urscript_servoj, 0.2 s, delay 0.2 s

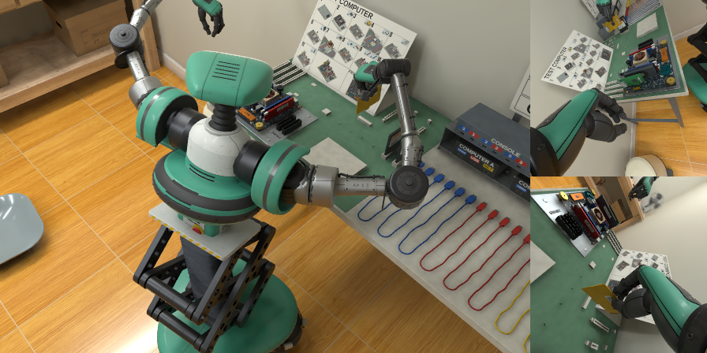R joints 119 71 -74 108 110 -70 -42, 540 -222 1025, 40 -5 -92, 24 97 5, 0, tips 14 39 124, 23 50 126, 5 51 125, -10 42 56, -22 42 51. L joints -31 117 61 64 138 -95 -70, 543 402 1024, 0 1 -100, -26 97 1, 6, tips 15 -37 125, 23 -57 126, 6 -57 125, -10 -40 66, -21 -39 60. Torso joints 126. Base. Camera -629 -651 1964, 55 39 -74, 57 -82 -1
servoj([2.0763, 1.2401, -1.2885, 1.8932, 1.9182, -1.2187, -0.7344]) # right
rq_move(255) # right
set_thumb([0.014, 0.039, 0.124]) # right
set_index([0.023, 0.050, 0.126]) # right
set_middle([0.005, 0.051, 0.125]) # right
set_ring([-0.010, 0.042, 0.056]) # right
set_little([-0.022, 0.042, 0.051]) # right
servoj([-0.5421, 2.0467, 1.0631, 1.1210, 2.4096, -1.6580, -1.2194]) # left
rq_move(240) # left
set_thumb([0.015, -0.037, 0.125]) # left
set_index([0.023, -0.057, 0.126]) # left
set_middle([0.006, -0.057, 0.125]) # left
set_ring([-0.010, -0.040, 0.066]) # left
set_little([-0.021, -0.039, 0.060]) # left
set_torso([0.126])
set_base([0.000, 0.000, 0.0000])

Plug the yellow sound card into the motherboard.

servoj([2.1639, 0.9713, -1.3378, 1.8943, 1.8089, -1.1806, -0.4094]) # right
set_thumb([0.016, 0.053, 0.118]) # right
set_index([0.021, 0.043, 0.123]) # right
set_middle([0.005, 0.045, 0.121]) # right
set_ring([-0.010, 0.041, 0.056]) # right
set_little([-0.021, 0.041, 0.051]) # right
servoj([-0.5450, 2.0468, 1.0621, 1.1207, 2.4100, -1.6560, -1.2211]) # left
set_thumb([0.015, -0.036, 0.125]) # left
set_middle([0.006, -0.058, 0.126]) # left
